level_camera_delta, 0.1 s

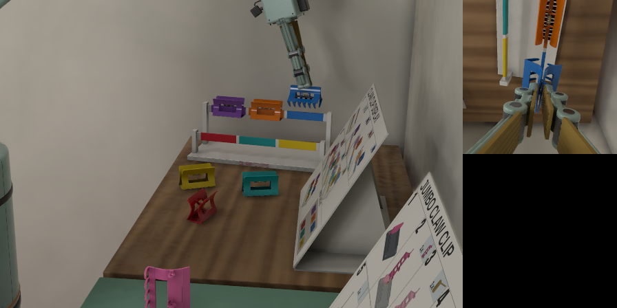R 192 394 1975, 28 95 -10, 29 2 96, 8. Camera 1386, 0 29 96, 100 -1 0

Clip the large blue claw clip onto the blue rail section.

R501501499501499499498
